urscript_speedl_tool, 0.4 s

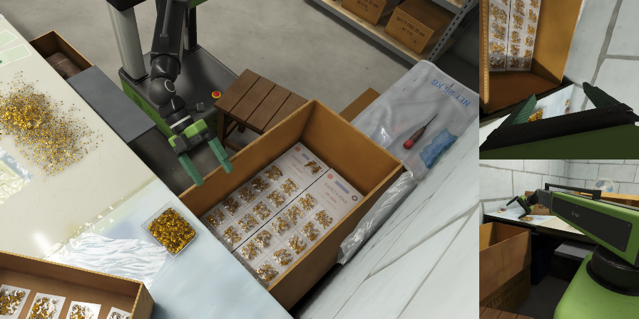R -4 864 488, 55 53 -65, 65 -76 -6, 110. Camera 1716, 7 85 53, 100 -8 0

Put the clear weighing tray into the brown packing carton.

speedl(in_tool([-0.141, -0.120, 0.025, -0.07, 0.19, -1.33]), a=5)
rq_move(0)
